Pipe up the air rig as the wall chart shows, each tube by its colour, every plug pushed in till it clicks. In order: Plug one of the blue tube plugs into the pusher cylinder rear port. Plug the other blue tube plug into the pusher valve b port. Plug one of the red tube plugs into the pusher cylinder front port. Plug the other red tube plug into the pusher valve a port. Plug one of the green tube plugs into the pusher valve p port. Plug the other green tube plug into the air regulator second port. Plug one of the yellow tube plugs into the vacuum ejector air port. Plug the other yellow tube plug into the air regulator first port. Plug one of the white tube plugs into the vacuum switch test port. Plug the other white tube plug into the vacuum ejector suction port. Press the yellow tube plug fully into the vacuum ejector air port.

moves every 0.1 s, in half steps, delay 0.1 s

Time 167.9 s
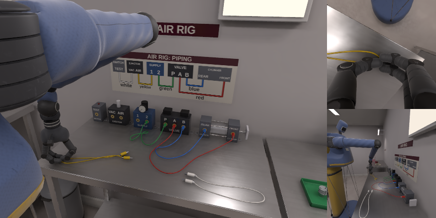C525 R388658448500600500401500486000t500491659i515504660m485505660e481519457

Rt500487500i500515500m500515500
Rt500485501i500517501m500517501
Rt500489501i500513501
hold
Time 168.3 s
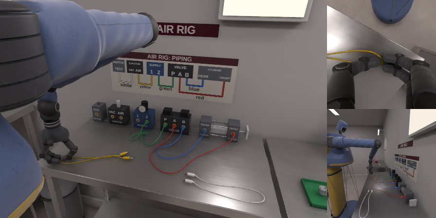C525 R388658448500600500401500486012t500481659i515516660m485516660e481519457

Ri500502500m500502500
hold
hold
hold
R498490497
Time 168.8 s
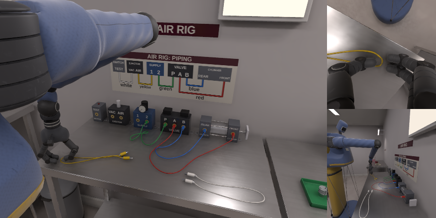C525 R388658448500600500401500486023t500477659i515522660m485522660e481519457

R498478497
R499468498e507474500
R499466498e507474500
R497476500e504484499
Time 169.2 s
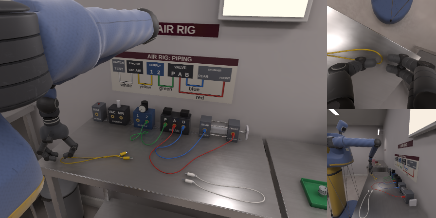C525 R389653448500600501401500486023t500477659i515522660m485522660e481516456

Re503496500
hold
R497498500
hold
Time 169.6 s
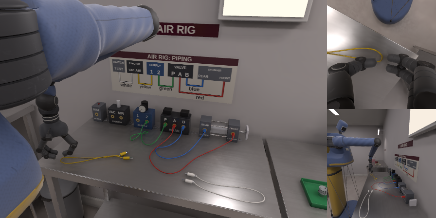C525 R388651448500600500401500486023t500477659i515522660m485522660e481513456

R499488498
R500478497
R507464500501502502500
R520452503504506502500
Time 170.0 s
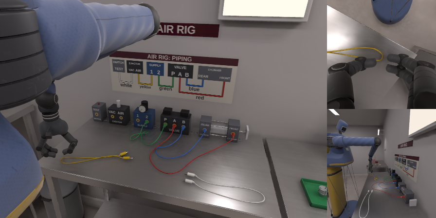C525 R389648448500600501401500486023t500477659i515522660m485522660e482512456

R535448504514510505500
R548452504526514511500e580464467
R556460505535518514500
R562468506541520514500
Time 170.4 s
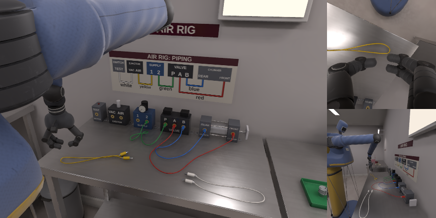C525 R398638450495599515400495495023t500477659i515522660m485522660e494504452

R565476507544522515500
R568484507544524515500
R574488509538528514500e587528450
R584492512528530511500
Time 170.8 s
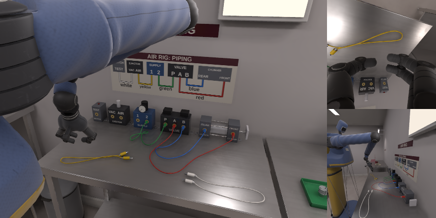C525 R413633453489588546402483509023t500477659i515522660m485522660e513505443

R588498514512532509500
R589504516498534507500e582500439
R586508518481532504500e568476444
R576512518467528502500
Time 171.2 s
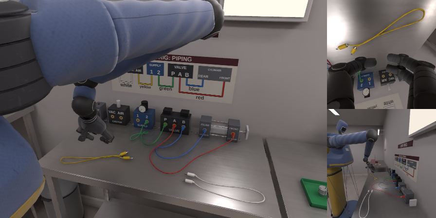C525 R433633456496585552408476532023t500477659i515522660m485522660e531507431

R567516520457526502500
R563522518450524503500
R558526517452520503500
R551530515458518504500
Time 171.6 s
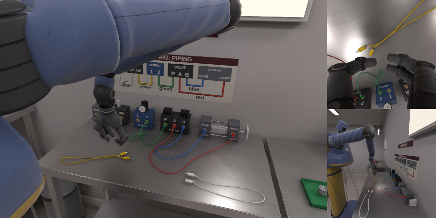C525 R449638460501597522417488554023t500477659i515522660m485522660e540502422

R540536510468514504500e506514495
R529538508477512502500e503518500
R516536505486508501500
R508530501494504499500
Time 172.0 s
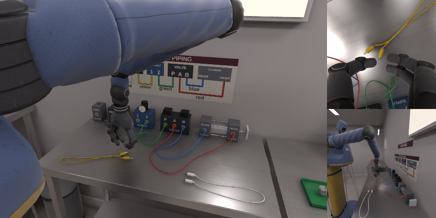C525 R457646462499600501423499564023t500477659i515522660m485522660e541505421

R503520500
R499512498
R498506497
R498502497500502500500
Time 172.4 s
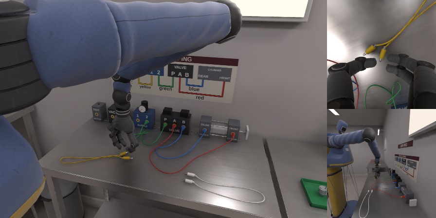C525 R459651462499600499424500565023t500477659i515522660m485522660e541509422

hold
hold
hold
R511510512500504500500
R525522524500506500500
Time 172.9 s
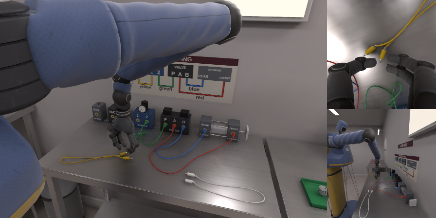C525 R459651462499600499424500565023t500477659i515522660m485522660e541509422

R526524521
R516520511502502499500
R502512499
R490506493
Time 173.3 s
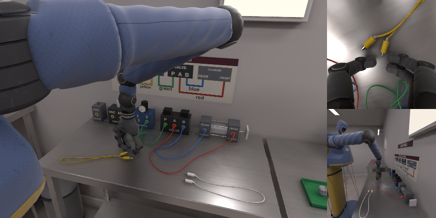C525 R464657466499600499426500568023t500477659i515522660m485522660e542513421

R480500487
R476498485
R477498482e492500509
R477498482
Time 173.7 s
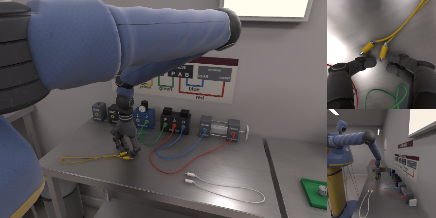C525 R461658464499600499426500568023t500477659i515522660m485522660e541514422

R476498485
R479498486
R482498486
R483498488
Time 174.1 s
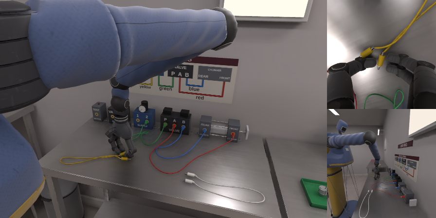C525 R456658461499600500427500568023t500477659i515522660m485522660e539514424

R487500492
R491502494
R495502496
R498504497
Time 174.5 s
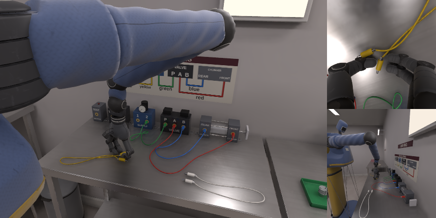C525 R454658459499600500427500568022t500477659i515522660m485522660e538515425

hold
Rm500500501
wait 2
Rt500505501i500495501m500496501
hold
